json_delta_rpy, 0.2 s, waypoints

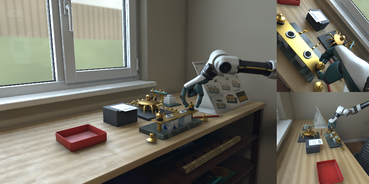R 462 -469 88, 0 1 -100, 98 -18 0, 29, tips 15 25 124, 24 70 125, 6 69 125, -10 40 60, -21 40 54. Base. Camera 384 495 317, 32 -93 -18, -95 -32 -2

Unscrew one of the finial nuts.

{"arm": {"position": {"x": 0.9, "y": -0.1, "z": -0.5}, "rotation": {"roll": -0.4, "pitch": -0.1, "yaw": -27.5}, "thumb": {"thumb_x": 0.6, "thumb_y": -0.5, "thumb_z": 1.0}, "index": {"index_x": -0.1, "index_y": -0.4, "index_z": -0.1}, "middle": {"middle_x": 0.0, "middle_y": 0.7, "middle_z": 0.7}, "ring": {"ring_x": 0.0, "ring_y": 0.3, "ring_z": 5.0}, "little": {"little_x": -0.2, "little_y": -0.3, "little_z": 4.2}}, "base": {"forward": -0.2, "left": -0.1, "turn_left": 0.0}}
